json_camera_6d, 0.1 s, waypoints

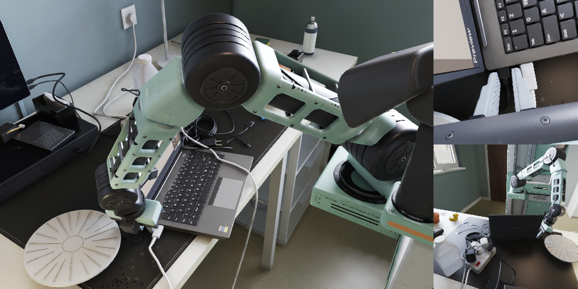R -169 195 932, 10 52 85, 97 14 -21, 18. Camera 735, -1 -80 -60
{"arm": {"position": [-0.169, 0.195, 0.932], "rotation": [0.230, -0.839, 0.493, 0.968, 0.145, -0.205], "gripper": 0.018}}

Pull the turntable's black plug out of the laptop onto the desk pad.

{"arm": {"position": [-0.171, 0.203, 0.923], "rotation": [0.225, -0.839, 0.495, 0.970, 0.144, -0.196], "gripper": 0.000}}
